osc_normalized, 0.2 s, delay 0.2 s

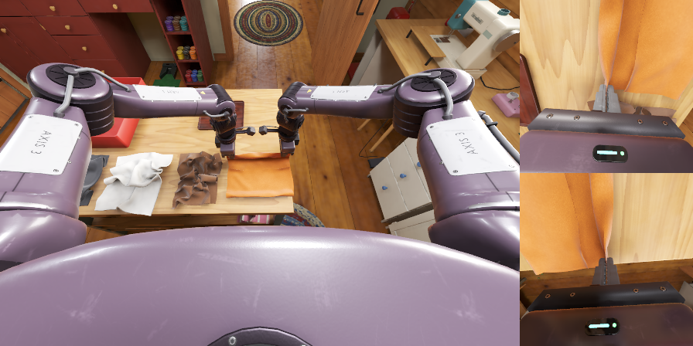R 528 -97 54, 4 0 -100, 100 4 4, 3. L 519 116 53, 4 0 -100, -100 -4 -4, 3. Base. Head 0 63. Camera 99 0 699, 46 0 -89, 0 -100 0

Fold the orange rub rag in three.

[-0.089, -0.001, 0.017, 0.001, -0.044, 0.000, 0.95, -0.088, 0.002, 0.019, -0.001, -0.030, -0.001, 0.94, 0.000, 0.000, 0.000, 0.000, 0.000]
